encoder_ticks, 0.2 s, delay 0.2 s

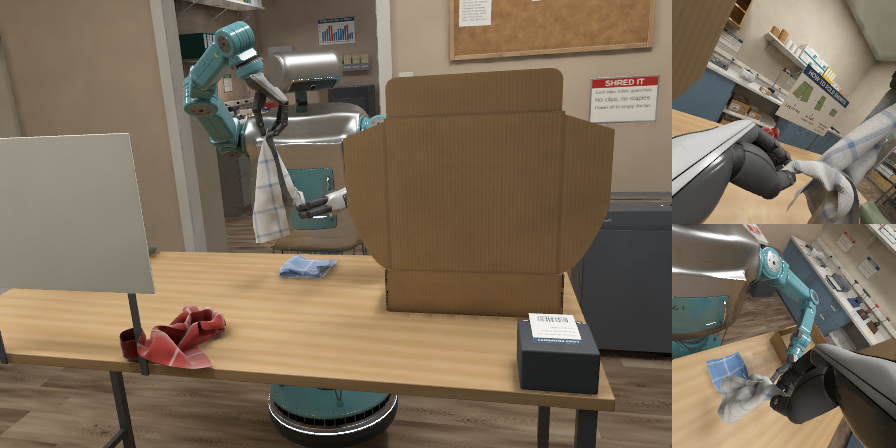R joints 130 -3 -81 47 127 -102 -51, 466 32 397, 10 -24 -97, -39 89 -25, 0, tips 16 40 123, 21 55 125, 4 56 124. L joints 57 69 -61 127 69 -11 84, 472 111 206, -2 -97 -25, -100 2 0, 0, tips 14 -42 122, 21 -54 124, 4 -54 124. Torso joints 255. Base. Camera 1746 559 536, -93 -27 -27, -26 96 -7
3522,2019,1129,2580,3496,884,1463,0,16,40,123,21,55,125,4,56,124,2693,2837,1357,3491,2837,1928,3000,0,14,-42,122,21,-54,124,4,-54,124,255,0,0,2048

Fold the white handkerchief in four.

3522,2019,1129,2580,3496,884,1463,0,16,46,121,21,50,123,4,55,124,2693,2837,1356,3491,2837,1927,3000,20,16,-29,124,21,-65,125,4,-64,125,255,0,0,2048
